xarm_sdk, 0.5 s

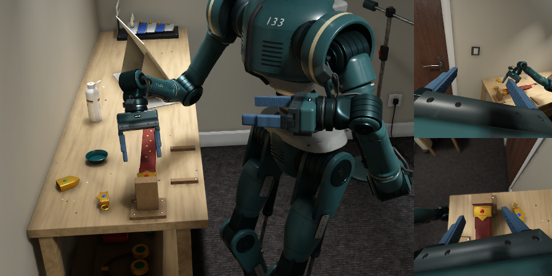R 432 -112 150, 18 51 -84, 95 -32 1, 82. L 366 309 436, 67 -74 -7, -74 -66 -13, 110. Base. Camera 942 1068 890, -46 -75 -48, -85 53 -2
right.set_servo_cartesian([432.2, -112.1, 149.9, 179.6, -32.6, 71.7])
right.set_gripper_position(633)
left.set_servo_cartesian([366.2, 309.2, 436.2, -118.5, -81.6, -109.8])
left.set_gripper_position(850)
base.move(0.0, 0.0, 0.0)

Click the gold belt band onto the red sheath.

right.set_servo_cartesian([461.2, -123.8, 167.4, 179.9, -28.4, 92.7])
right.set_gripper_position(718)
left.set_servo_cartesian([366.3, 309.1, 436.1, -118.4, -81.6, -109.9])
base.move(-0.1, -0.1, 0.0)
